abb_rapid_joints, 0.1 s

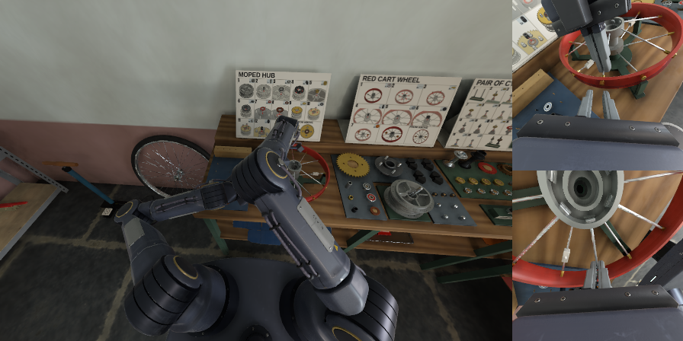R joints -53 76 -73 76 58 91 50, 481 -13 81, -29 18 -94, -87 -45 19, 2. L joints 53 96 86 135 -136 72 22, 446 48 75, 63 -48 -61, -74 -61 -29, 18. Torso joints 481. Base. Head 5 52. Camera 48 8 680, 61 5 -79, 9 -100 0
T_ROB_R: MoveAbsJ [-53.0,75.9,-72.7,76.3,57.8,90.6,49.7], vmax, fine, tool0;
T_ROB_R: g_MoveTo 2.0;
T_ROB_L: MoveAbsJ [53.1,96.0,85.8,135.4,-135.9,72.3,21.9], vmax, fine, tool0;
T_ROB_L: g_MoveTo 18.0;
Set_torso [480.8];
Set_base [0.0,0.0,0.0];
Set_head [5.0,51.9];

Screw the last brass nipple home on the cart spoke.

T_ROB_R: MoveAbsJ [-48.9,78.9,-71.8,67.4,55.2,99.3,58.1], vmax, fine, tool0;
T_ROB_R: g_MoveTo 0.0;
T_ROB_L: MoveAbsJ [54.4,99.0,92.4,134.2,-129.6,75.9,30.7], vmax, fine, tool0;
Set_base [-0.1,-0.1,0.0];
